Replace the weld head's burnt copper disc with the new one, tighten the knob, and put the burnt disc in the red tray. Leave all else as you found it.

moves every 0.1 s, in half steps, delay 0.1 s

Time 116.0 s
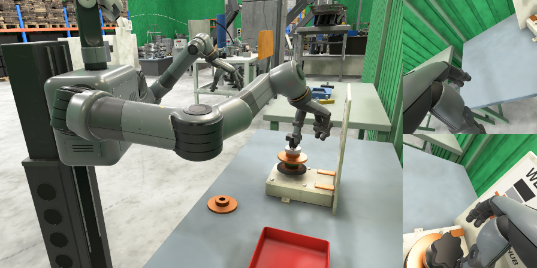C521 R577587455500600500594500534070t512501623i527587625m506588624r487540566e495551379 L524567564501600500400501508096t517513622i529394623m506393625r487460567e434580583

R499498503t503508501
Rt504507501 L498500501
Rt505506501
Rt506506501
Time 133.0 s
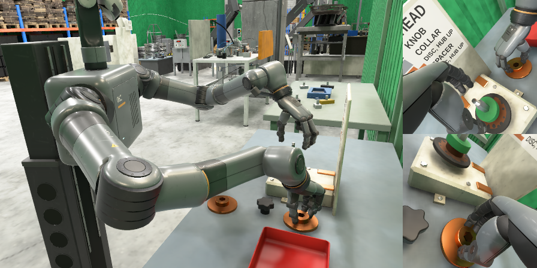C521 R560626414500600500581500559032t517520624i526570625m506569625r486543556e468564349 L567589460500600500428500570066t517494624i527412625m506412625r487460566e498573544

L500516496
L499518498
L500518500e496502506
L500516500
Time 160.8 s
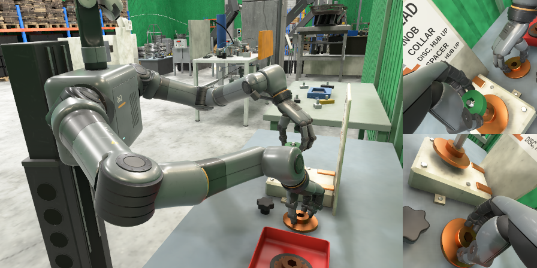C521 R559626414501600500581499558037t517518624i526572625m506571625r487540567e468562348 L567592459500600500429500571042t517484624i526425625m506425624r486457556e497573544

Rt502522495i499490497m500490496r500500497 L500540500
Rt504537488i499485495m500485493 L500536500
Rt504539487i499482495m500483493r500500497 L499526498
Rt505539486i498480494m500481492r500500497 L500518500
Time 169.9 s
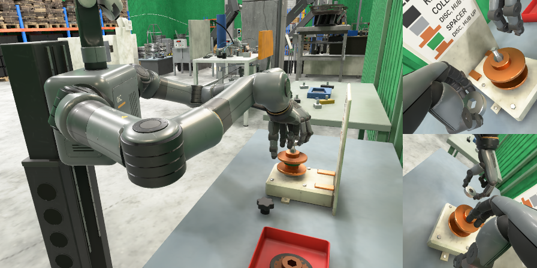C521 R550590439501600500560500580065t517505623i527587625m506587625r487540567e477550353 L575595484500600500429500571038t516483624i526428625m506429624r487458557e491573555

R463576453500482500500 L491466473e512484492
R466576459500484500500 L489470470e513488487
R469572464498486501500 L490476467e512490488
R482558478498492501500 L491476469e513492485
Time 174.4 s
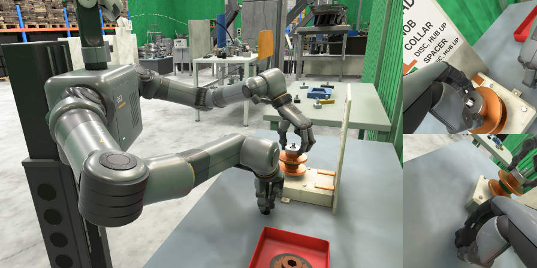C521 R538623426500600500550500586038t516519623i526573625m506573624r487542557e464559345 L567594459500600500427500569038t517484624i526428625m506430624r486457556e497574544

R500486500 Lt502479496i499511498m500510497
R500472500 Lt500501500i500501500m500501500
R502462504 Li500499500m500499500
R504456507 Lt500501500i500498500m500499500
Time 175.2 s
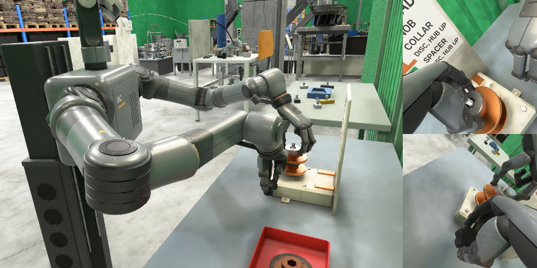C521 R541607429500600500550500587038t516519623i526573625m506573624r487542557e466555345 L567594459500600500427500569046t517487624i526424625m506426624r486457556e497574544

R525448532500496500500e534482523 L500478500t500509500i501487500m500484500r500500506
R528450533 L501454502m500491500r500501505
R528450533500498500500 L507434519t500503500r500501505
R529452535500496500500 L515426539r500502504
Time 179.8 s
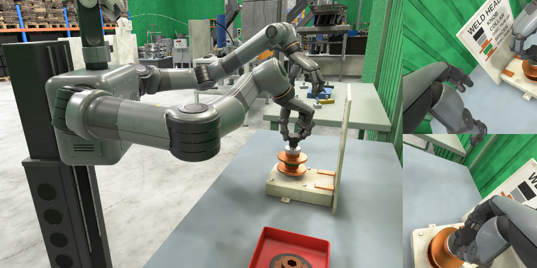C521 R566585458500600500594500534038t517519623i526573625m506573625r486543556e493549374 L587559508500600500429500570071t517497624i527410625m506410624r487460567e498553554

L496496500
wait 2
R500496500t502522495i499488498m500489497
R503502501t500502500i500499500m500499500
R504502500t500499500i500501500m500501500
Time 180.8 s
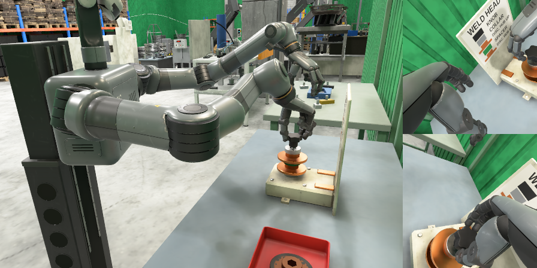C521 R567586458500600500594500535046t517513624i526576625m506576625r486543556e493549375 L587559508500600500429500570071t517497624i527410625m506410624r487460567e497553554

R513502505t500491499i501512500m500512499r500499505
R516502505t500492499r500499505
R515502508i500505500r500499505
R509502513r500499505
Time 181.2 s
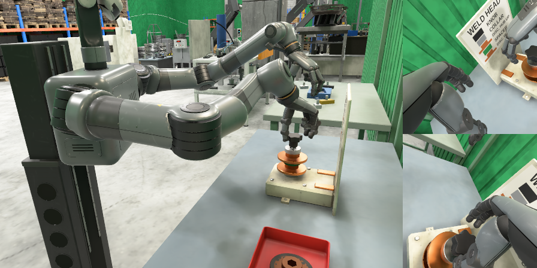C521 R570586459500600500594500534070t517501623i527587625m506588624r487542562e494549377 L587559508500600500429500570071t517497624i527410625m506410624r487460567e498553554

R505500520t500503501r500499504
R510500529t500505501r500499503
R518502536t501508501
R530502530t501511501
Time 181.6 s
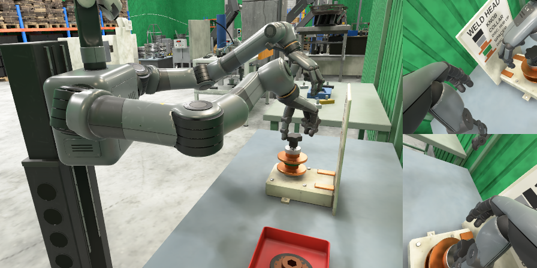C521 R571586464500600500594500535075t518496623i527587625m506588624r487540566e496549383 L586558508500600500429500570071t517497624i527410625m506410624r487460567e498553554

R538502514t499514501
R543502497t496515500
R539502480t495512500
R530502465t493506499 L502500495
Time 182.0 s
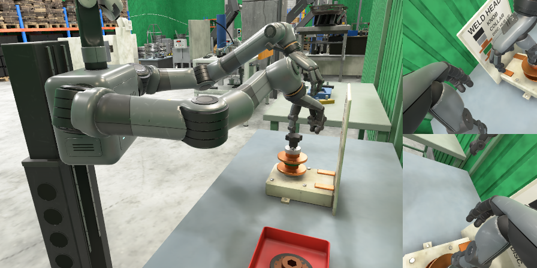C521 R579586466500600500594500534059t521512624i527587625m506588624r487540567e498549388 L587559509500600500428500570071t517497624i527410625m506410624r487460567e497553554

R517502458t494501500
R501502457t494496500 L498498496
R486502462t496493500
R475502472t497490500
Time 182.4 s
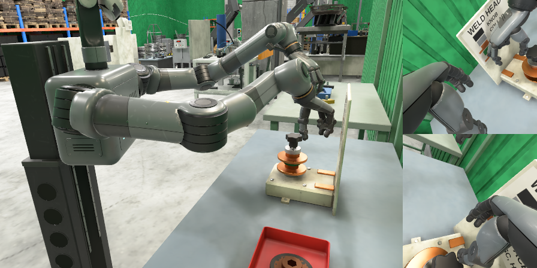C521 R581586459500600500594500534054t515517623i527587625m506588624r487540567e497549385 L587559508500600500429500570071t517497624i527410625m506410624r487460567e498553554

R465502484t500488500 L498498501
R460502500t502488500
R461500515t504490500
R468500529t506493500 L498500505
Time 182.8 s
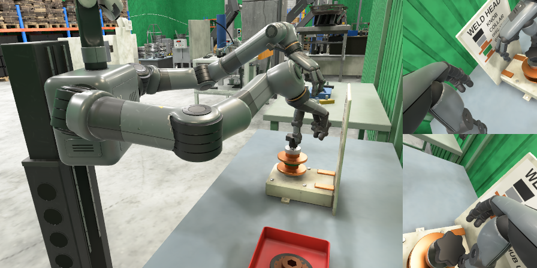C521 R574586455500600500594500534065t510506623i527587625m506588624r487540567e494551378 L587559507500600500429500570071t517497624i527410625m506410624r487460567e498553554

R478500540t508498501
R494500546t508502501 L498500505
R509500545500500500500t508506501e512492534
R525500532t505510501e513488536
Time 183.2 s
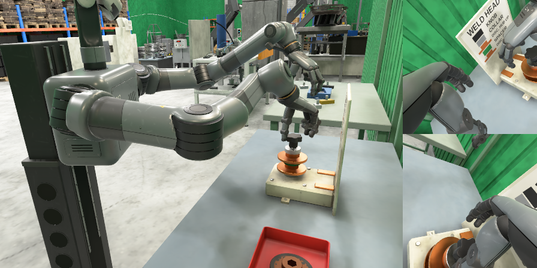C521 R571586463500600500594500535076t517495623i527587625m506588624r487540567e495551380 L586558508500600500429500570071t517497624i527410625m506410624r487460567e498553554

R536500518t502511501 L504504500
R538500499t499512500 L504502496
R538500486t497510500 L502500495
R530500471t495507500 L499498494
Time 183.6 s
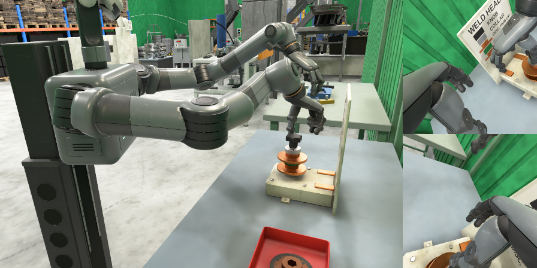C521 R579586467500600500594500535062t524509623i527587625m506588624r487540567e498549388 L587559509500600500428500570071t517497624i527410625m506410624r487460567e497553554

R521502461t494502500
R506502454t492498500 L500500496
R492502457500500500500t492494500
R477504467t493489500
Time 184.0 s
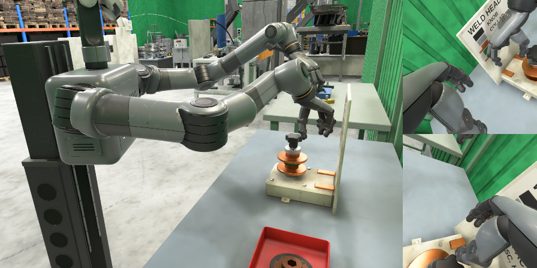C521 R581586458500600500594500534054t517517623i527587625m506588624r487540567e497550384 L587559508500600500428500570071t517497624i527410625m506410624r487460567e498553554

R465502479t496487500
R459502498t499487500 L497496504
R459500512t502489499
R466500526t505492500 L498500505
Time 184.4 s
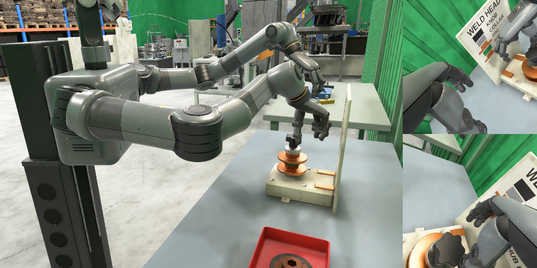C521 R575587455500600500594500534065t510506623i527587625m506588624r487540567e494551378 L587559507500600500429500570071t517497624i527410625m506410624r487460567e498553554

R476500537t507497500e506494513 L498500505
R490500543t508501501
R503500543t508505501
R522500536t506509501
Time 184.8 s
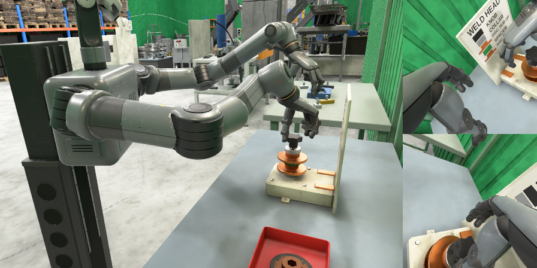C521 R571587464500600500594500535075t518496623i527587625m506588624r487540567e496550382 L586558508500600500429500570071t517497624i527410625m506410624r487460567e498553554

R534500523t502511500
R538500504t499511500 L503502496
R538500488t497510500
R533500472t495507500
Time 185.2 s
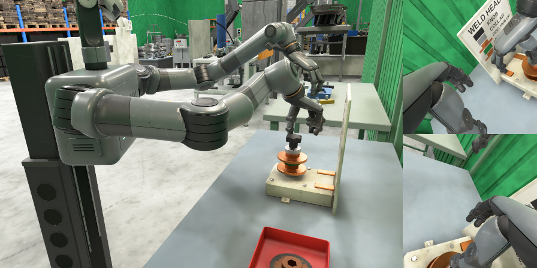C521 R578587467500600500594500534064t523507623i527587625m506588624r487540567e498550388 L587559509500600500428500570071t517497624i527410625m506410624r487460567e497553554

R524502463 L500500496
R510502457t492499500 L502500495
R496504455t492494500
R479504461t493490500
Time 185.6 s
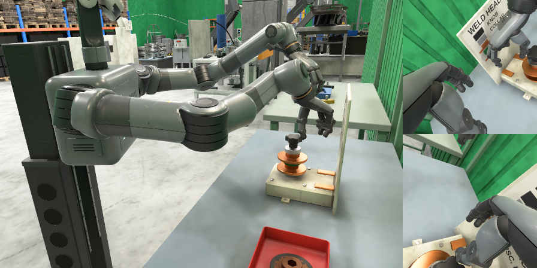C521 R581587460500600500594500534054t518517623i527587625m506588624r487540567e498550386 L587559508500600500428500570071t517497624i527410625m506410624r487460567e498553554

R470502475t496488500
R476500492t500487500 L496498504
Rt502490500
Rt503492500 L498500505
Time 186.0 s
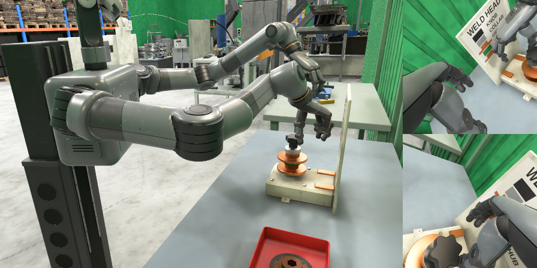C521 R577587455500600500594500534064t512507623i527587625m506588624r487540567e495551379 L587559507500600500429500570071t517497624i527410625m506410624r487460567e498553553

R498500505t505495500 Le496492506
Rt506497500
Rt507499501
Rt507500501
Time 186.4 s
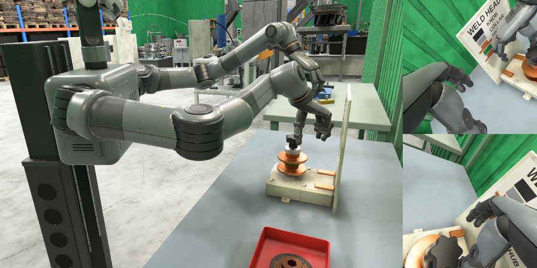C521 R577587455500600500594500535069t513502623i527587625m506588624r487540567e495551379 L587559508500600500429500570071t517497624i527410625m506410624r487460567e497552554

R496498504500500500500t507501501
R494500505t508502501
R486500507t508503500
R475500508t508503500
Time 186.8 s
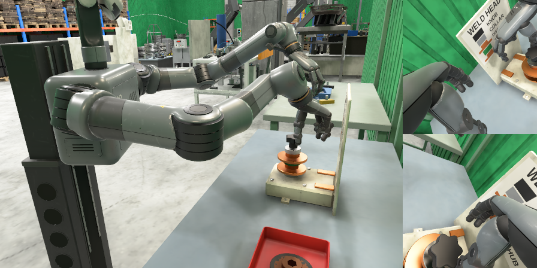C521 R577587455500600500594500535068t514503624i527587625m506588624r487540567e495551379 L587559508500600500429500570071t517497624i527410625m506410624r487460567e497552555

R470500517t508503500 L498500501
R471500528t508504501
R478500538t509506501e506494513
R490500543t509509501 L502500504
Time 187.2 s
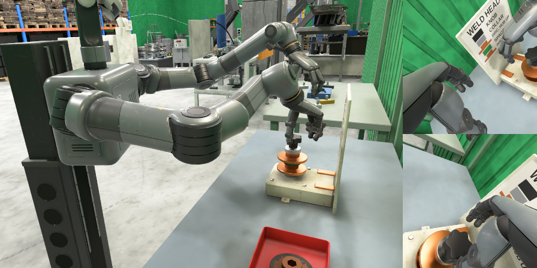C521 R571587457500600500594500535072t516499623i527587625m506588624r487540567e494551377 L586559507500600500429500570071t517497624i527410625m506410624r487460567e497552554

R503500543t507512501
R519500533t502513501
R527500522t500512500
R532500511
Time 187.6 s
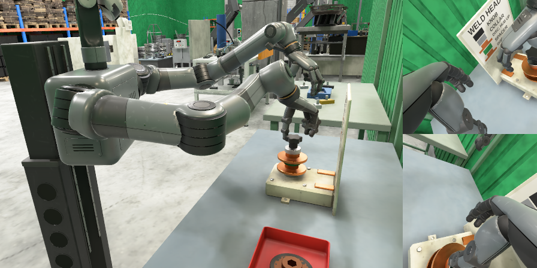C521 R574587466500600500594500535064t525507624i527587625m506588624r487540567e497550385 L587559508500600500428500570071t517497624i527410625m506410624r487460567e497552555

R534498497t497506500 L500500496
R533498486t496503500
R529500477t494501500
R518502469t493498500
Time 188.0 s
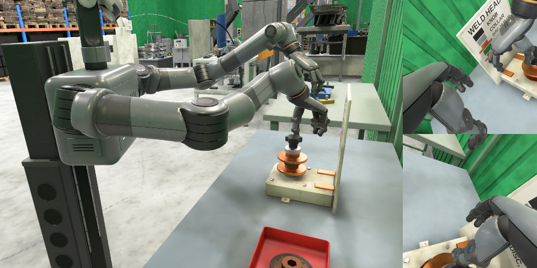C521 R580587465500600500594500535058t524513624i527587625m506588624r487540567e498550388 L587559508500600500428500570071t517497624i527410625m506410624r487460567e497552554

R506502463t491496500
R493502463t492493500
R480502468t493490500
R471502477t497488500 L497498499
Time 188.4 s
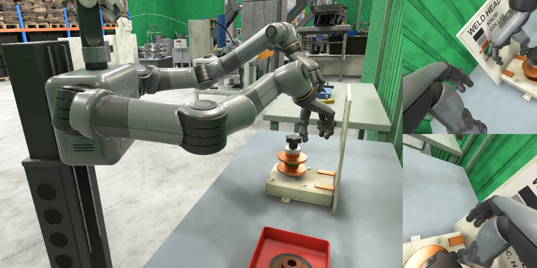C521 R580587457500600500594500534056t514515624i527587625m506588624r487540567e496550382 L587559507500600500429500570071t517497624i527410625m506410624r487460567e497552554

R464502491t499487499 L496498502
R462500503t502489499e491498478
R465500515t504492499e497494490
R473500522t506495500 L498498505
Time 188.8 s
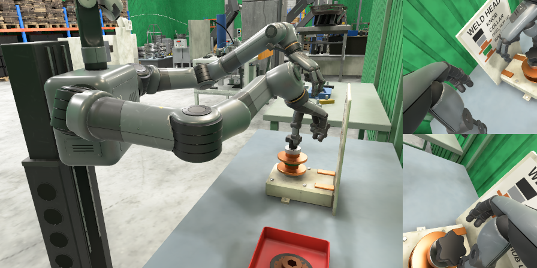C521 R573588456500600500594500535069t511501622i527587625m506588624r487540567e494550377 L587559507500600500429500570071t517497624i527410625m506410624r487460567e497553554

R484500517t507499501
R488494508t507502501
R484480499t507505501
R479472493t505507501
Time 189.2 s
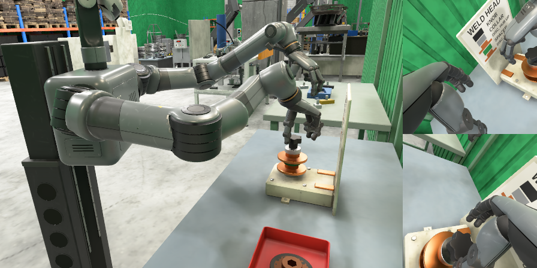C521 R571587458500600500594500535072t516499623i527587625m506588624r487540567e494550377 L587559508500600500429500570071t517497624i527410625m506410624r487460567e497552554

R475476495t503506500 L501500497
R479484499500486500500t499504500
R489492501500452500500t498502500 L499500498
R498500501498424501500
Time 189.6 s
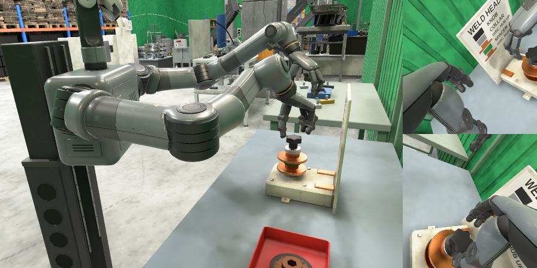C521 R566582458500600500590500544065t519506623i527587625m506588624r487540567e493549374 L587559508500600500428500570071t517497624i527410625m506410624r487460567e497552554

R502500499500414500500t498500500
R502498499500414500500t499500500
R500498500499414498500
R498500501499412498500
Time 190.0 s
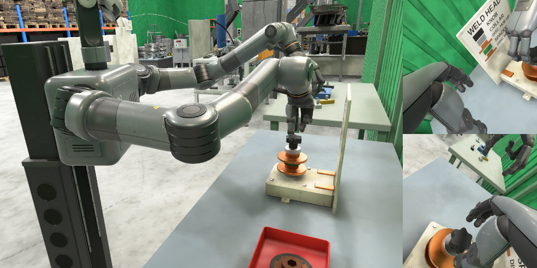C521 R566582457500600500538500592065t517506623i527587625m506588624r487540567e494550377 L587559508500600500428500570071t517497624i527410625m506410624r487460567e497553554

R500500500500412500500
R501500502500426500500
R499500503500460500500
hold
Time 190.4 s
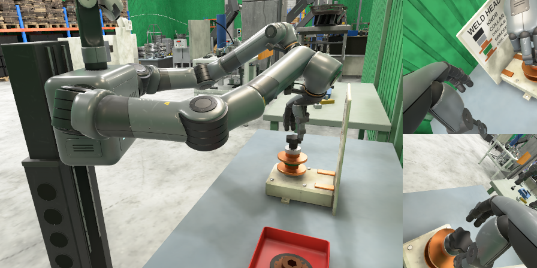C521 R566582458499600501488499599065t517506623i527587625m506588624r487540567e498549389 L587559508500600500428500570071t517497624i527410625m506410624r487460567e497553554

hold
R499500498499500498500
hold
hold
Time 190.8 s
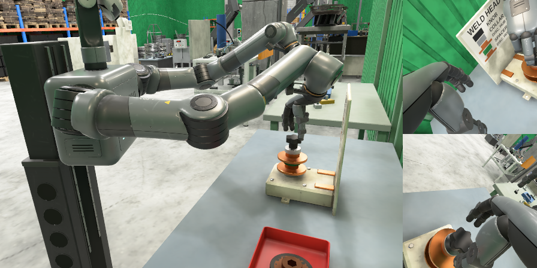C521 R566582458500600500487500599065t517506623i527587625m506588624r487540567e498549389 L587559508500600500429500570071t517497624i527410625m506410624r487460567e497553554

hold
R499510498500502500500t500502500i500499500m500498500
R501522497500504500500t500505500i500496500m500495500
R502524499500504500500t500505500
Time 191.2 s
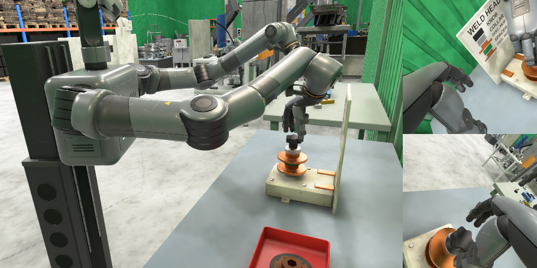C521 R566584457500600500488500599063t517507623i527587625m506587624r487540567e498549389 L587559508500600500429500570071t517497624i527410625m506410624r487460567e497553554

R500518500t500505500i500496500m500495500
R498510501500502500500t500505500i500495500m500495500
Rm500495500e500492496
Rt500504500i500495500m500495500
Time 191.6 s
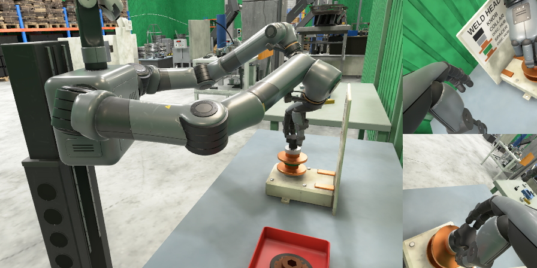C521 R566587458500600500490500600051t517513623i527581625m506580624r487540567e498552388 L587559508500600500429500570071t517497624i527410625m506410624r487460567e497553554

Rt500504500i500495500m500495500
Rt500504500i499495500m500495500
R502500499500504500500t500504500i499494500m500495500
R500500500500522500500t500499500i499494500m500501500
